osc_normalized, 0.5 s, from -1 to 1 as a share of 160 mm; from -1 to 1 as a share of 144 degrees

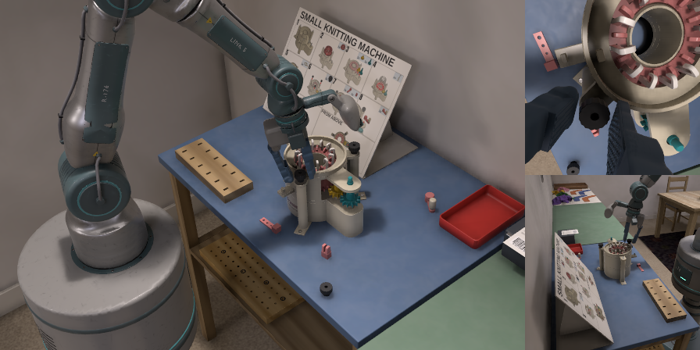R 449 -141 164, 16 -10 -98, 83 -52 19, 32. Base. Camera -309 -1098 1160, 43 64 -63, 79 -61 -8

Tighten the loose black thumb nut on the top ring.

[0.001, 0.083, 0.001, 0.000, 0.002, 0.367, 0.28, 0.000, 0.000, 0.000]
